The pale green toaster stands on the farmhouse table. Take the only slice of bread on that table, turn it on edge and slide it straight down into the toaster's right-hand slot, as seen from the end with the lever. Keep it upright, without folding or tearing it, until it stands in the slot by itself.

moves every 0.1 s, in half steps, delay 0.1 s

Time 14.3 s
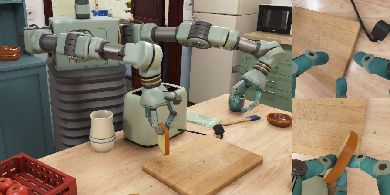C519 R511602480520598506405521475012t500485646i512507645m488507645e442545520 L586604539444578474499530595043t500530647i526485646m474485647e551541569

hold
hold
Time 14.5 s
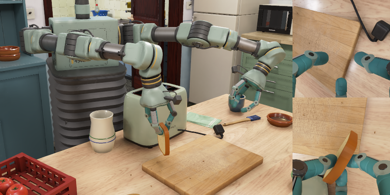C519 R511602480520598506405521475012t500485646i512507645m488507645e442544520 L586604539444578474499531595043t500530647i526485646m474485647e551541569

hold
hold
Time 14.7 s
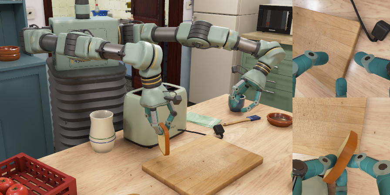C519 R511602480520598506405521475012t500485646i512507645m488507645e442544520 L586604539444578474499531595043t500530647i526485646m474485647e551541569

hold
hold
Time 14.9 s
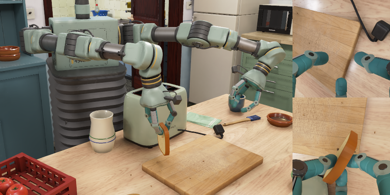C519 R511602480520598506405521475012t500485646i512507645m488507645e442544520 L586604539444578474499531595043t500530647i526485646m474485647e551541569

hold
hold
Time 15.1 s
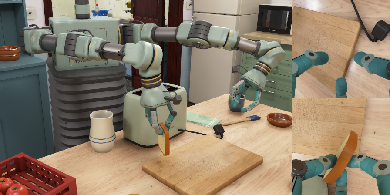C519 R511602480520598506405521475012t500485646i512507645m488507645e442544520 L586604539444578474499531595043t500530647i526485646m474485647e551541569

hold
hold
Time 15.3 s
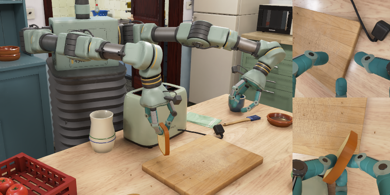C519 R511602480520598506405521475012t500485646i512507645m488507645e442544520 L586604539444578474499531595043t500530647i526485646m474485647e551541569

hold
hold
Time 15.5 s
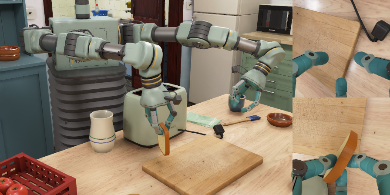C519 R511602480520598506405521475012t500485646i512507645m488507645e442544520 L586604539444578474499531595043t500530647i526485646m474485647e551541569

hold
hold
